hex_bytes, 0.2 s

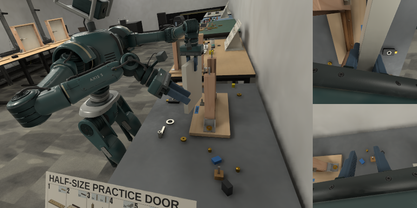R 56 281 540, 80 59 -15, -17 -2 -99, 38. L 144 332 951, -1 100 -2, -86 0 51, 24. Base. Camera 1378, -7 48 88, 99 14 0

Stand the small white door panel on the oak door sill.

7FB81580B7E780C822A797177028248037F983BFFF800800800
